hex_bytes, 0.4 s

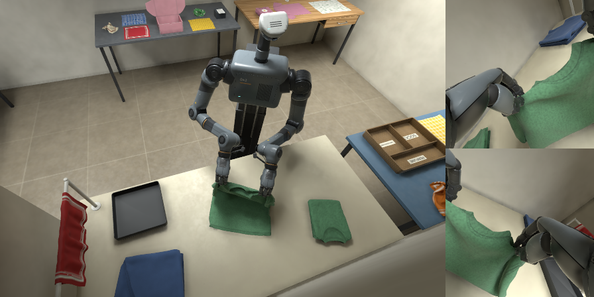R 46 1039 544, -3 98 -18, -17 -18 -97, 0, tips 16 45 121, 24 58 125, 6 56 124, -13 51 121. L 245 1062 499, -4 98 -19, 18 19 96, 0, tips 18 -49 119, 25 -60 125, 6 -58 124, -13 -53 121. Base. Camera 1252, 3 81 59, 100 -4 0

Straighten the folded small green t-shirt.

8499EE63D7098057E2FFF8008008008008008008008008008008008007B261C6348F17EB7F3FFF800800800800800800800800800800800800800800800
